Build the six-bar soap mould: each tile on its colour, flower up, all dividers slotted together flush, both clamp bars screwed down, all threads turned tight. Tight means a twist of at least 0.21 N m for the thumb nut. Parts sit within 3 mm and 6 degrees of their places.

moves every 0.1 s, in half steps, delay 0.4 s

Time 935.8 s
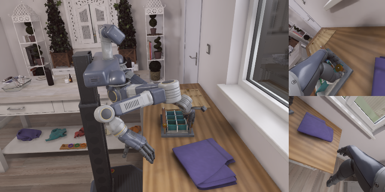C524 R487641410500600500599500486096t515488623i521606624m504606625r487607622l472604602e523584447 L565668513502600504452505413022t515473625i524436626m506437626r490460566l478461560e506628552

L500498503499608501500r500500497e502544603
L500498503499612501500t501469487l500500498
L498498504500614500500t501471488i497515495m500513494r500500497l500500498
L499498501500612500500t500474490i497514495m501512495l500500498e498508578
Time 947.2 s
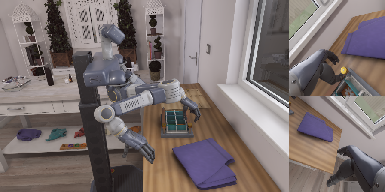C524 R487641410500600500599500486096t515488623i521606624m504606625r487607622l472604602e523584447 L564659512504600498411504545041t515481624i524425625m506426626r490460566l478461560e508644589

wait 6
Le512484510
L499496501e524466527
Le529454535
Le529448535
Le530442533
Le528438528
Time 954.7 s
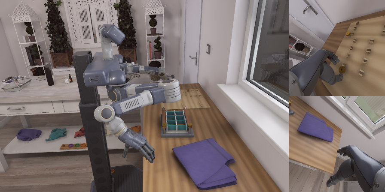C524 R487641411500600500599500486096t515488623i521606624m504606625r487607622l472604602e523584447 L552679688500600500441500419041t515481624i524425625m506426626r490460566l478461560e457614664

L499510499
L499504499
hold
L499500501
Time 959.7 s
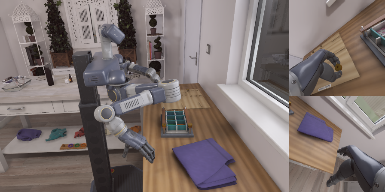C524 R487641411500600500599500486096t515488623i521606624m504606625r487607622l472604602e524584447 L534664608500600500400500498021t515471624i524435625m506436626r490457556l478458551e456606666

L483502437500520500500e556510479
L489504458499514499500e535508485
L494506481
hold
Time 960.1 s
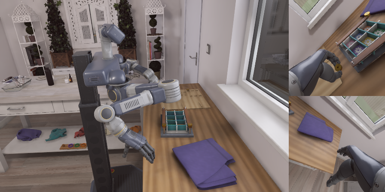C524 R487641411500600500599500486096t515488623i521606624m504606625r487607622l472604602e523584447 L529661583500600500404500527021t515471624i524434625m506436626r490457556l478458551e472607662

hold
L499500501
hold
hold
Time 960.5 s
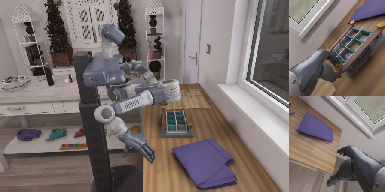C524 R487641410500600500599500486096t515488623i521606624m504606625r487607622l472604602e523584447 L527662576500600500406500535021t515471624i524435625m506436626r490457556l478458551e477608660

hold
Lt500492499
L497498503
hold
hold
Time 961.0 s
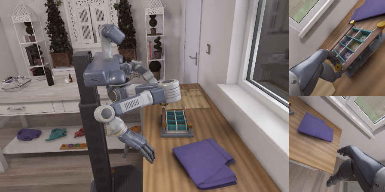C524 R487641411500600500599500486096t515488623i521606624m504606625r487607622l472604602e523584447 L527662576500600500406500535021t515471624i524435625m506436626r490457556l478458551e477608660

hold
hold
hold
hold
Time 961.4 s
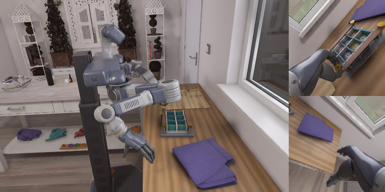C524 R487641411500600500599500486096t515488623i521606624m504606625r487607622l472604602e523584447 L527662576500600500406500535021t515472625i524435625m506436626r490457556l478458551e477608660

L499502501
L500506500
L499508499501500501500
L499508499
L499508499
L499506499
L500504500
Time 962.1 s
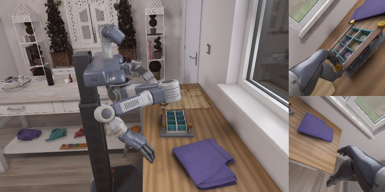C524 R487641411500600500599500486096t515488623i521606624m504606625r487607622l472604602e523584447 L527663576500600500406500535021t515472625i524435625m506436626r490457556l478458551e477609660

L499504501
L499506501
L499508501
L499510501
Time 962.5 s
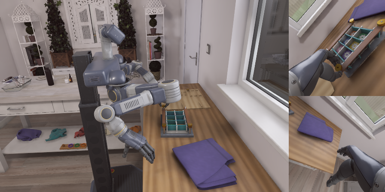C524 R487641411500600500599500486096t515488623i521606624m504606625r487607622l472604602e523584447 L527665575500600500406499535021t515472625i524435625m506436626r490457556l478458551e478610660

L497510500
L497508500
L497504500
Lt501491497
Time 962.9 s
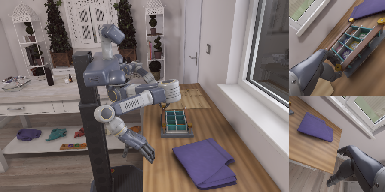C524 R487641411500600500599500486096t515488623i521606624m504606625r487607622l472604602e523584447 L528667576500600500406499535021t515472625i524435625m506436626r490457556l478458551e477611660

L497504500t501490497m499508497
Lt501489497m499509496
L499498501t501488497i499501500
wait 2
L497500500
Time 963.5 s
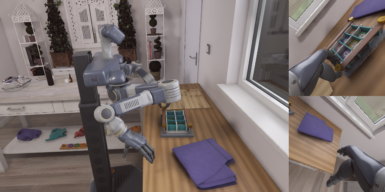C524 R487641411500600500599500486096t515488623i521606624m504606625r487607622l472604602e523584447 L528668576500600500406500535021t515472624i524435625m506437625r490457556l478458551e477612659

hold
hold
Lt499490498m500508497
Lt499492498i501500500m500507498
hold
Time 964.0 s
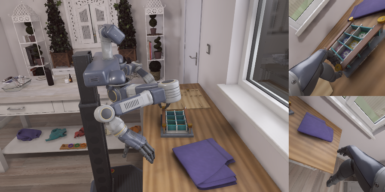C524 R487641411500600500599500486096t515488623i521606624m504606625r487607622l472604602e523584447 L528668576500600500406500535021t516471624i523435625m505437625r490457556l478458551e477612660

hold
L499500501497520494500t500487496i499505498m500509496r500500501l501501501
L496500501496540493500t501480493i498509497m500513494
L496500501496550496500t501476492i498509497m500513494
L497502500499554499500t501476491i498510497m500514493r500499499l500499499
L497500500500554500500t501472489i498512496m500516492
L497500500500554500500t502469487i498514495m500518491
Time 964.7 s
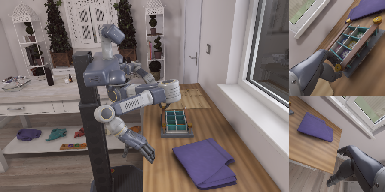C524 R487641411500600500599500486096t515488623i521606624m504606625r487607622l472604602e523584447 L528668576502600499410502544020t516471624i524435625m505437625r490457556l478459551e475611660

L499500501500552500500t502468487i498515495e507480499
L497500500500552500500e500546503
L496500498499554501500t502469487e497590500
L494498500499560501500t502471488i498514496m499516493e506598492
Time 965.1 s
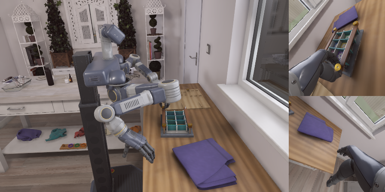C524 R487641411500600500599500486096t515488623i521606624m504606625r487607622l472604602e523584447 L528668576502600498435503576018t516469624i523435625m506438625r490457556l478458551e473597662

L496500501500580500500t502473489i498513496m499515493
L496498501500600500500t501475490i499512496m499514493
L496500501500608500500t501477491m499514493
L496500501500608500500t501478492i498511496e595500441
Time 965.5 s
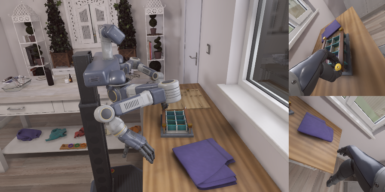C524 R487641411500600500599500486096t515488623i521606624m504606625r487607622l472604602e523584446 L528668576501600497470503595017t515469624i523435625m507438624r490457556l478458551e473603662

L496498501501608499500i498510497m499513494
L497498503501608499500e593470427
L497498503501608499500e584464423
L497498503501606499500e575464419
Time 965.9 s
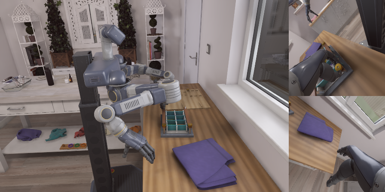C524 R487641410500600500599500486096t515488623i521606624m504606625r487607622l472604602e523584447 L528668575499600496542504591018t514469624i524436625m507438625r490457556l478458551e486614655

L497498503503606500500e563442421
L498498504501606499500e555432420
L500498503501606499500e540442425
L500498503501608499500e530442429
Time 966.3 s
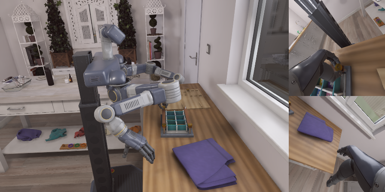C524 R487641410500600500599500486096t515488623i521606624m504606625r487607622l472604602e523584446 L528668575497600498595503531018t514470624i524436625m506438625r490457556l478458551e505609640

L500498503500608497500e520446441
L500498503499596499500t503477492i498511497e510460458
L501498501500556500500
L503498503
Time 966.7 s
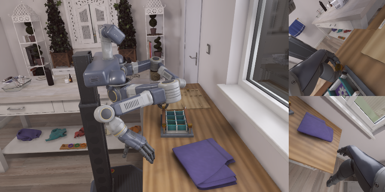C524 R487641410500600500599500486096t515488623i521606624m504606625r487607622l472604602e523584446 L528668575497600501588504453018t514470624i524435625m506438625r490457556l478458551e517597623

L503498503500502497500
hold
L503498503500496497500t502484495i499508498m500509496
L503498506500486497500t500495499i500502499m500503499
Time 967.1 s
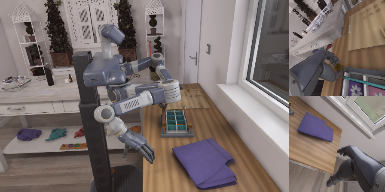C524 R487641410500600500599500486096t515488623i521606624m504606625r487607622l472604602e523584447 L527668575497600503549504413018t515469624i524435625m506438625r490457556l478458551e519588614

L504498507500468497500t500501500i500499500m500499500
L504498507497434497500t500502500i500497500m500498500e493514525
L503500506497402497500t502503499i500496500m500497499e487518542
L501500504499390499500t502504500i500495500m500496499
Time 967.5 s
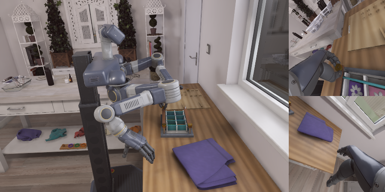C524 R487641410500600500599500486096t515488623i521606624m504606625r487607622l472604602e523584447 L528668575498600504552504415019t514471624i524435625m506438625r490457556l478458551e520589614

L499500501497388500500i500498500m500496499r500500503l500501501e473522562
L496500501497388500500i500499501m500497500r500502506l501502505e463514572
L499498501497390500500r500504505l501503505e452510578
L497498503497392500500r500502505l501502505e441508584
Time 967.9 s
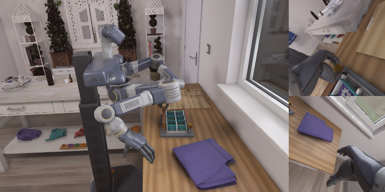C524 R487641411500600500599500486096t515488623i521606624m504606625r487607622l472604602e523584447 L528668576497600501593503463028t515474624i524431625m506432625r490457556l478458551e517593622

L497500503497390500500r500499503l500500503e432500580
L499500501497390500500i500500499r500499503l500500503
L497500503497390500500m500501500r500500502e414488572
L497498503499390499500
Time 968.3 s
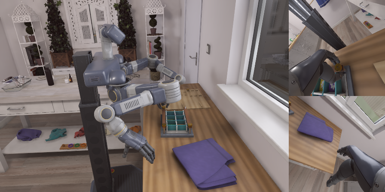C524 R487641410500600500599500486096t515488623i521606624m504606625r487607622l472604602e523584446 L528668576497600498594503535032t515477624i524430626m506429625r490460561l479461555e510594634

L496498501499402499500i500499500r500501501l500500501e426466543
L497498500497442500500
hold
hold
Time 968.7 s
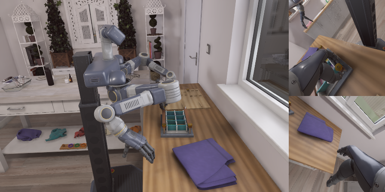C524 R487641411500600500599500486096t515488623i521606624m504606625r487607622l472604602e523584447 L528668576499600496536504593032t515477624i524430625m506429625r490459565l478461559e494593651

L497500500
Lt500495500i500504500m500504500
L496498501501504499500
L497500500501510499500i500504500m500504500
